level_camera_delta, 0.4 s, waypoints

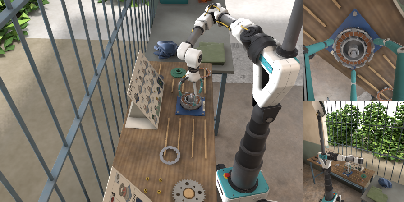R 183 1181 1282, 0 100 0, -13 0 99, 122, tips 0 -67 200, 59 34 199, -58 33 199. Base. Camera 1257, -4 68 73, 100 5 0

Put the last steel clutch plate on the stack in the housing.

R500495499500500500506t500497500i502501500m496502500
